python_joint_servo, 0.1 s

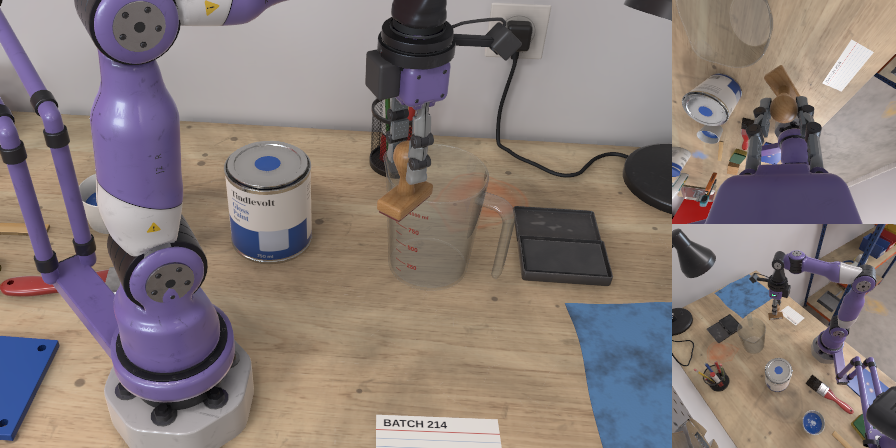R joints 13 -3 99 -5 84 8, 256 -53 232, 0 1 -100, -29 -96 -1, 29. Camera -215 -507 676, 50 60 -63, 77 -64 1
arm.servo_j([0.227, -0.061, 1.727, -0.083, 1.473, 0.145])
arm.gripper.move(0.029)

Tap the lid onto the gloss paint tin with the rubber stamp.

arm.servo_j([0.385, 0.018, 1.691, -0.036, 1.424, 0.053])
arm.gripper.move(0.000)
